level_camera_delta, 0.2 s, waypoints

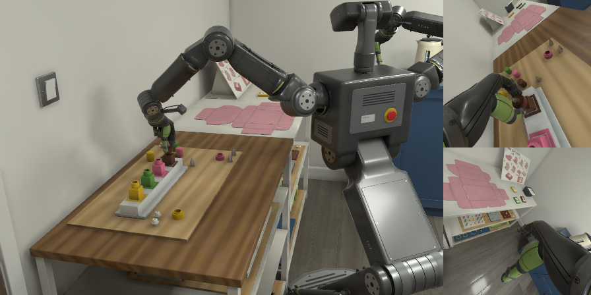R 612 394 1926, 0 100 0, -34 0 94, 96, tips 15 -12 123, 21 106 124, 4 106 125, -13 107 122, -28 104 102. L -208 593 1533, 1 100 1, -18 1 -98, 27, tips 15 -25 124, 24 -67 125, 6 -68 125, -10 -43 56, -22 -42 51. Base. Camera 707, -1 36 93, 100 3 0

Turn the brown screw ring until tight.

R500500500 L500500501500493500502t500502500i500498500m500498500r500502500l500500501 B500500500
